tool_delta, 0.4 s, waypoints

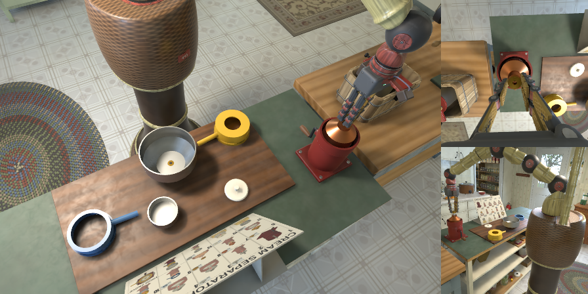R 394 653 521, -1 100 0, -87 -1 -50, 31. Base. Camera 907, 2 85 53, 100 -3 0

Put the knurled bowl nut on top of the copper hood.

R501500513500500520469 B500500500
